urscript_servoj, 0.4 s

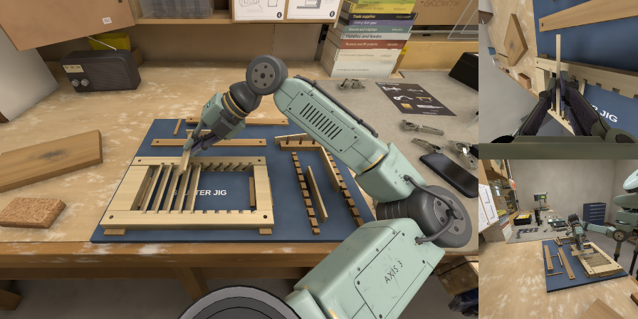R joints 63 88 -63 118 124 -77 -121, 625 119 101, 1 70 -71, 1 -71 -70, 5. Torso joints 596. Base. Head 0 44. Camera 239 0 429, 72 0 -69, 0 -100 0
servoj([1.0944, 1.5370, -1.0921, 2.0542, 2.1709, -1.3359, -2.1072])
rq_move(244)
set_torso([0.596])
set_base([0.000, 0.000, 0.0000])
set_head([0.0010, 0.7671])

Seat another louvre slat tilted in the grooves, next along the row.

servoj([1.3482, 1.4221, -1.0396, 2.2186, 2.2513, -1.4404, -2.1629])
rq_move(255)
set_torso([0.600])
set_head([0.0022, 0.7669])
